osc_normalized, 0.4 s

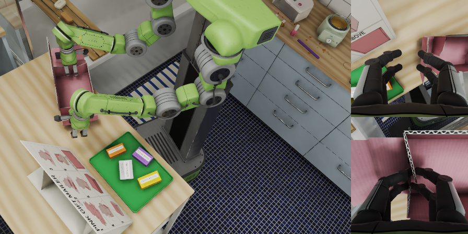R 428 -326 873, 0 0 -100, 21 98 0, 0, tips 18 4 141, 18 17 143, -18 6 140, -18 -7 140. L 530 23 970, 11 -25 -96, -25 -94 21, 33, tips 18 25 147, 18 -24 146, -18 -24 146, -18 25 147. Base. Camera 674 696 2157, -38 -38 -84, -85 50 15

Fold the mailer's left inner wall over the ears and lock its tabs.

[-0.001, -0.003, 0.007, 0.000, 0.000, 0.000, 1.00, 0.000, 0.000, 0.000, 0.000, 0.000, 0.000, 0.000, 0.000, 0.000, 0.000, 0.000, 0.000, 0.038, -0.007, -0.129, 0.000, -0.033, -0.010, 0.47, 0.000, 0.000, 0.000, 0.000, 0.000, 0.000, 0.000, 0.000, 0.000, 0.000, 0.000, 0.000, 0.000, 0.000, 0.000]
